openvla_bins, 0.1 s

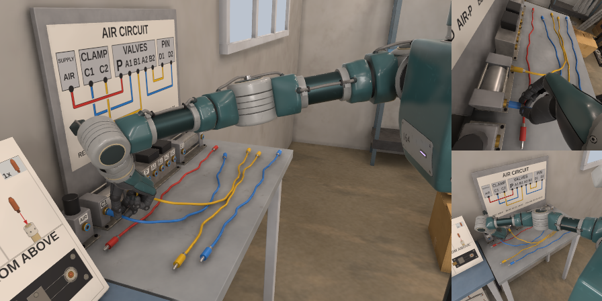R -225 133 764, -34 86 38, 59 -12 80, 3, tips 13 36 125, 24 54 126, 6 54 126, -10 41 63, -22 40 57. Base. Camera 454, 0 -93 -37

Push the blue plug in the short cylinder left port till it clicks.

128 128 128 128 128 128 0 128 128 128 128 128 128 128 128 128 128 128 128 128 128 128 128 128 128
